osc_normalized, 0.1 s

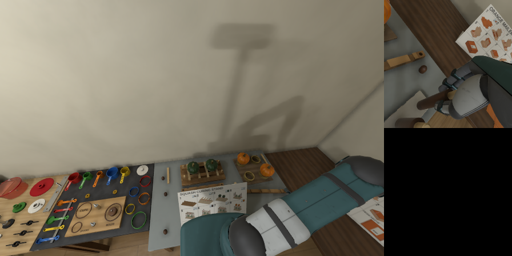R 219 -467 157, -4 13 -99, 29 -95 -13, 16, tips 15 30 124, 24 59 126, 7 62 125. Base. Camera 23 166 1033, 73 -6 -68, -8 -100 0

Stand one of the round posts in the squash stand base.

[0.054, 0.078, 0.046, 0.001, 0.010, 0.054, 0.96, 0.000, 0.000, 0.000, 0.000, 0.000, 0.000, 0.000, 0.000, 0.000, 0.000, 0.000, 0.000]
